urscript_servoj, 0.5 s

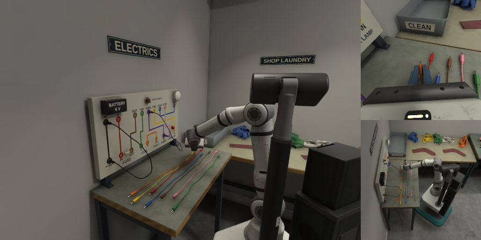R joints -25 6 118 -66 45 101, 578 84 45, 67 -40 -63, -51 -86 0, 11. Torso joints 231. Base. Camera -420 597 492, 90 -37 -23, -38 -93 0
servoj([-0.4392, 0.0969, 2.0540, -1.1573, 0.7801, 1.7617])
rq_move(231)
set_torso([0.231])
set_base([0.000, 0.000, 0.0000])

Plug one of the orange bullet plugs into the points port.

servoj([-0.2961, -0.2075, 2.2107, -0.9480, 0.5147, 1.2411])
rq_move(254)
set_base([0.000, 0.000, -0.0001])
